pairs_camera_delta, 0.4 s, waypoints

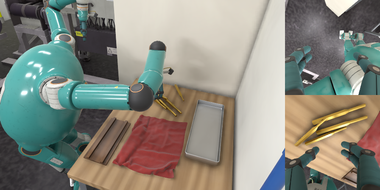R 62 -8 1050, -1 80 60, 28 58 -77, 55, tips 0 -43 146, 12 29 147, -12 29 147. L -349 -359 1270, -10 81 57, 25 58 -78, 106, tips 0 62 145, 12 -61 146, -12 -61 146. Base. Camera 1583, 1 -80 -60

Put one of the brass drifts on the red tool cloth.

R: position x=+3 y=-23 z=+43 rotation rx=-0.5 ry=+17.6 rz=+12.9 grip=-25 thumb thumb_x=+0 thumb_y=+18 thumb_z=+0 index index_x=+0 index_y=-10 index_z=+0 middle middle_x=+0 middle_y=-8 middle_z=+0 | L: position x=+0 y=+0 z=+0 grip=+1 thumb thumb_x=+0 thumb_y=+1 thumb_z=+0 index index_x=+0 index_y=+1 index_z=+0 middle middle_x=+0 middle_y=+0 middle_z=+0
